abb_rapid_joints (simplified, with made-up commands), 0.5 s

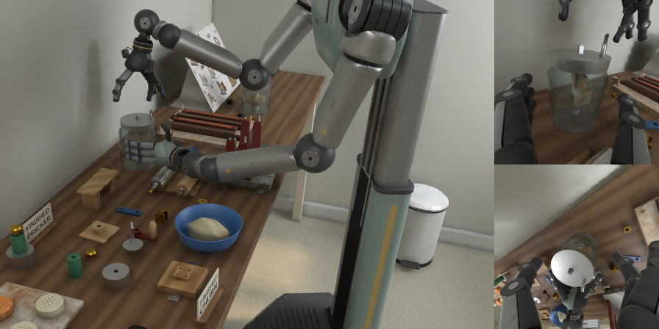R joints 30 -5 9 88 -1 -107 132, 650 -235 207, 20 12 -97, -71 -66 -23, 110, tips 0 -65 145, 23 102 129, 0 63 147, -23 102 129. L joints 12 1 -27 65 -26 11 89, 599 -126 100, 61 -79 -9, -79 -61 1, 126, tips 0 76 145, 23 -74 146, 0 -74 147, -23 -74 146. Torso joints 926. Base. Camera 475 1311 792, -11 -88 -47, -99 10 6
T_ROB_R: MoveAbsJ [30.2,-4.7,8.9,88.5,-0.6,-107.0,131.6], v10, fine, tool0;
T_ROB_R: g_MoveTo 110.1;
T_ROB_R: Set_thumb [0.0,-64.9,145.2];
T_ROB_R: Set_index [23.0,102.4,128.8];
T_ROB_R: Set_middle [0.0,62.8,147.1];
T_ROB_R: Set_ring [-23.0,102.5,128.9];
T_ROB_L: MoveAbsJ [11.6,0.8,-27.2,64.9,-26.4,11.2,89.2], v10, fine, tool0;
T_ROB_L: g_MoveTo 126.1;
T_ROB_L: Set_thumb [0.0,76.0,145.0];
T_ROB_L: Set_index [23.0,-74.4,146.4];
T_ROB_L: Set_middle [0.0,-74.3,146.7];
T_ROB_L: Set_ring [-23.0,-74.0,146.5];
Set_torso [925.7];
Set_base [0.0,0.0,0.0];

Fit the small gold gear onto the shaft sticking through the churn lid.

T_ROB_R: MoveAbsJ [30.7,-7.1,27.5,89.7,-14.6,-105.5,96.0], v150, fine, tool0;
T_ROB_R: g_MoveTo 79.4;
T_ROB_R: Set_thumb [0.0,-52.1,145.5];
T_ROB_R: Set_index [23.0,102.5,128.6];
T_ROB_R: Set_middle [0.0,42.2,147.0];
T_ROB_R: Set_ring [-23.0,102.7,128.7];
T_ROB_L: Set_thumb [0.0,75.0,145.1];
T_ROB_L: Set_index [23.0,-73.5,146.5];
T_ROB_L: Set_middle [0.0,-73.9,146.7];
T_ROB_L: Set_ring [-23.0,-73.9,146.5];
Set_base [0.0,0.1,0.0];
